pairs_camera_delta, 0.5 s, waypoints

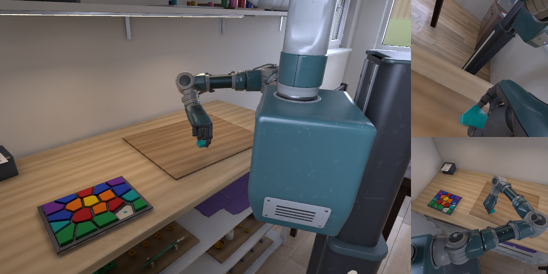R -8 16 985, -2 91 42, 53 37 -77, 20, tips 15 22 124, 15 71 125, 6 44 68, -10 40 60, -21 40 54. Base. Camera 503, 2 -91 -42

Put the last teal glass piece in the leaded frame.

position x=-71 y=+45 z=-100 rotation rx=-0.3 ry=-6.3 rz=-2.7 grip=-14 thumb thumb_x=+0 thumb_y=+11 thumb_z=-2 index index_x=+1 index_y=-11 index_z=-2 middle middle_x=+0 middle_y=+0 middle_z=-5 ring ring_x=+0 ring_y=+0 ring_z=-3 little little_x=+0 little_y=+0 little_z=-3 | base forward=+0 left=+0 turn_left=+0.0
